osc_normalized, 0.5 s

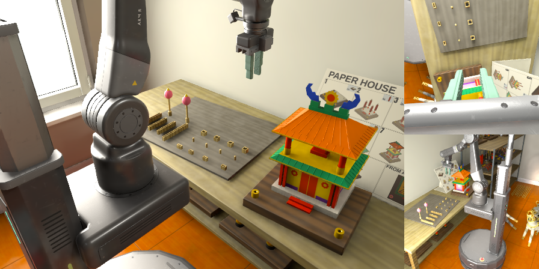R 481 -84 323, 6 3 -100, 100 -2 6, 28. Base. Camera -261 -605 651, 61 61 -52, 70 -72 -2

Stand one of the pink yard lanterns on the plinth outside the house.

[0.081, 0.709, -0.307, 0.385, -0.021, -0.072, 0.50, 0.000, 0.000, 0.000]
